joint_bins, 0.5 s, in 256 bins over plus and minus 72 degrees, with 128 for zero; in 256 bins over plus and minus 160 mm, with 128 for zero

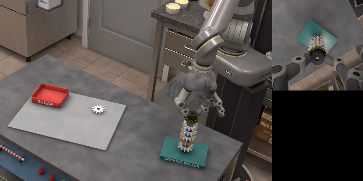R joints -32 19 -7 106 -14 65 -153, 519 226 209, 0 1 -100, -93 36 0, 27, tips 0 -27 175, 30 94 176, 0 24 178, -30 99 175. Torso joints 840. Camera 1533 1015 1154, -56 -60 -57, -78 62 10

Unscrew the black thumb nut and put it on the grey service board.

131 128 132 128 126 128 109 59 128 118 130 128 128 128 128 142 132 128 128 128 128
